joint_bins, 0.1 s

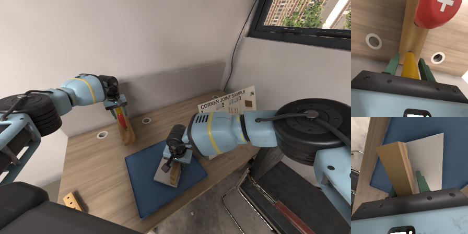R joints 122 -7 -124 81 -76 57 -94, 450 72 49, 0 0 -100, 6 100 0, 35. L joints 113 40 -101 42 -82 80 -136, 640 469 123, 1 0 -100, -69 73 0, 50. Torso joints 415. Base. Camera 192 20 580, 73 18 -66, 23 -97 0

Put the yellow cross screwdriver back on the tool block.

128 128 128 128 128 128 128 92 128 128 128 128 128 128 128 127 128 128 128 128
